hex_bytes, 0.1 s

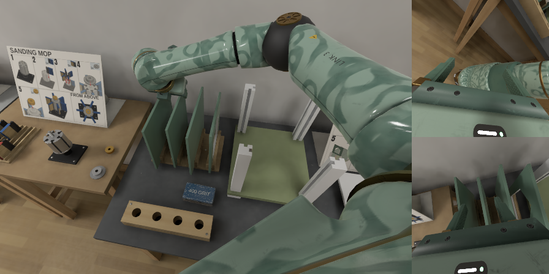R -104 428 533, 9 80 59, 98 2 -18, 62. L -345 729 -179, 23 62 75, 91 -40 5, 110. Base. Head -30 51. Camera 1515, 0 78 63, 100 0 0

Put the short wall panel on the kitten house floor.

7F48077F28008008006FF800800800800800800000800800800800800
